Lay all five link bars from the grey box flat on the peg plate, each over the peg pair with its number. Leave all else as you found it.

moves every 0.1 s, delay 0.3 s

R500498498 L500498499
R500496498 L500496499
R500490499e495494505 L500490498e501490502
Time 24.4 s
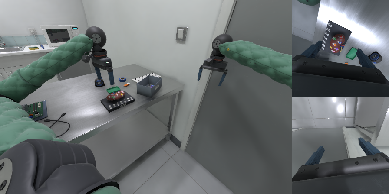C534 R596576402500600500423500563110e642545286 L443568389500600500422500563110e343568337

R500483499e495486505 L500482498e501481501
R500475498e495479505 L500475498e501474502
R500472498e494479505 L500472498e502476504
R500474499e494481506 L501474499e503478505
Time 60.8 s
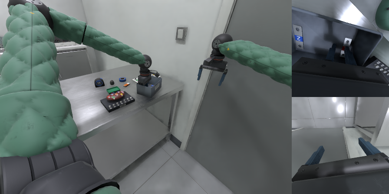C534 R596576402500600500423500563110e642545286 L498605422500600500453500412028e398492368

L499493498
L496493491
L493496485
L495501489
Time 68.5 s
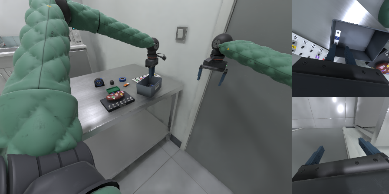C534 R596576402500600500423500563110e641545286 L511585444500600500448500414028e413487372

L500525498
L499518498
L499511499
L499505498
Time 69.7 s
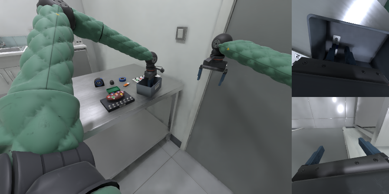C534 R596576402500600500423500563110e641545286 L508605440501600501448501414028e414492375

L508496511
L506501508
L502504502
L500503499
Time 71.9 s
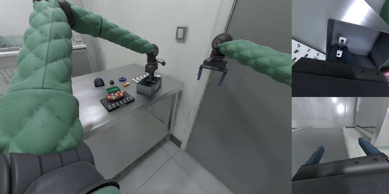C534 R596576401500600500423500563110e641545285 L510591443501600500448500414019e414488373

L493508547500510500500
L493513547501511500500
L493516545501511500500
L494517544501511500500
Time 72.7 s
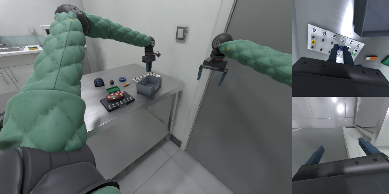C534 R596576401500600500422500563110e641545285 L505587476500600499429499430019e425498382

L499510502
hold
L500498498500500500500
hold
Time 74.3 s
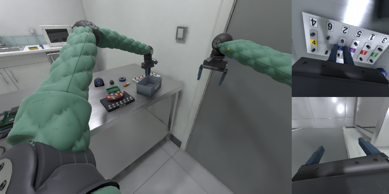C534 R596576401500600500423500563110e641545285 L504603488500600500423500436019e432509388

L500499498500500500510
L500499498500500500509
hold
hold
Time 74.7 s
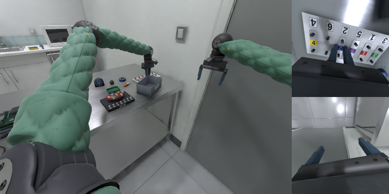C534 R596576401500600500423500563110e641545285 L504603488500600500423500437019e432509388

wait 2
L500487499
L499474498
L497459493
L493451487
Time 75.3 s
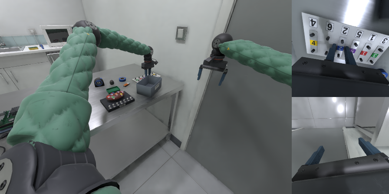C534 R596576401500600500423500563110e641545285 L504603487500600500423500437028e432509388

L488450480
L484455473
L480460467
L478464463e472486484
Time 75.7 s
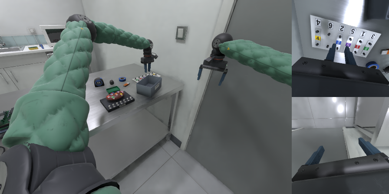C534 R596576401500600500423500563110e641544285 L502589485500600500423500437028e427503384

L476470461
L477474461
L481481467
L486488475
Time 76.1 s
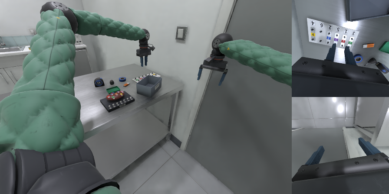C534 R596576401500600500423500563110e641545285 L495572472500600501423501437028e412495376

L493494487
R501499499 L498497495
L500498498
hold
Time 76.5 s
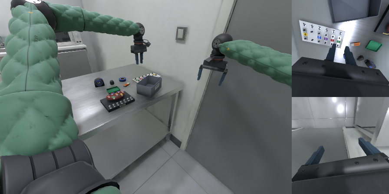C534 R596576402500600500423500563110e642545286 L487564459500600501423501437028e398493368

hold
R499498498
L500498498
hold
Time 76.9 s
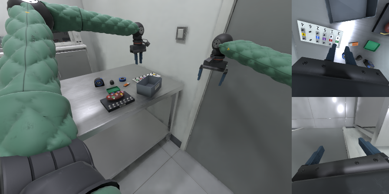C534 R596576402500600500422500563110e641545285 L486564458500600500423500436028e397493367

hold
hold
hold
hold
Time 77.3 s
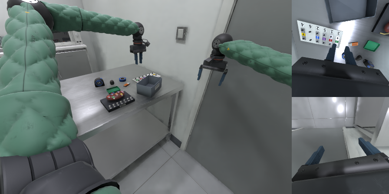C534 R596576402500600500423500563110e642545286 L486564458500600500423500437028e397493367

hold
hold
hold
hold
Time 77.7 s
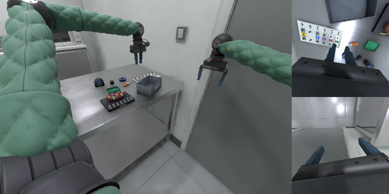C534 R596576402500600500423500563110e642545286 L486564458500600500423500437028e397493367

hold
hold
hold
hold
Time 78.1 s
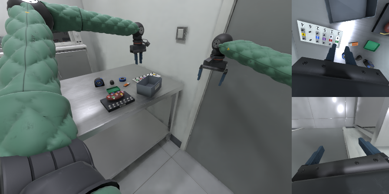C534 R596576402500600500423500563110e642545285 L486564458500600500423500437028e397493367

done
